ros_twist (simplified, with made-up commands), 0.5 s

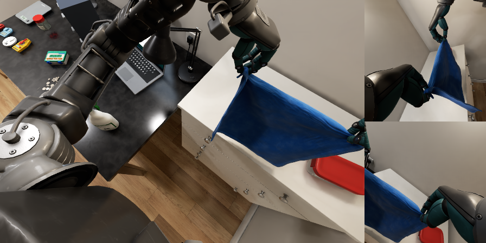R 506 -139 513, -1 0 -100, 98 18 -1, 0, tips 17 41 123, 21 58 126, 5 55 124, -13 52 122. L 476 121 512, 1 0 -100, -75 66 -1, 2, tips 15 -41 122, 21 -59 125, 4 -58 125, -13 -53 121. Base. Head 47 69. Camera 198 41 806, 25 26 -93, 73 -69 0

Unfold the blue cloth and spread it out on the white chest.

right_twist: {linear: {x: 0.101, y: 0.012, z: -0.106}, angular: {x: -0.01, y: -0.06, z: -0.19}}
right_gripper: {position: 0.000}
right_thumb: {thumb_x: 0.000, thumb_y: 0.000, thumb_z: 0.000}
right_index: {index_x: 0.000, index_y: 0.000, index_z: 0.000}
right_middle: {middle_x: 0.000, middle_y: 0.000, middle_z: 0.000}
right_ring: {ring_x: 0.000, ring_y: 0.000, ring_z: 0.000}
left_twist: {linear: {x: 0.100, y: 0.013, z: -0.103}, angular: {x: 0.06, y: -0.10, z: -0.51}}
left_gripper: {position: 0.000}
left_thumb: {thumb_x: 0.000, thumb_y: 0.000, thumb_z: 0.000}
left_index: {index_x: 0.000, index_y: 0.000, index_z: 0.000}
left_middle: {middle_x: 0.000, middle_y: 0.000, middle_z: 0.000}
left_ring: {ring_x: 0.000, ring_y: 0.000, ring_z: 0.000}
cmd_vel: {linear: {x: 0.000, y: 0.000}, angular: {z: 0.000}}
head: {pan: 0.00, tilt: 0.00}
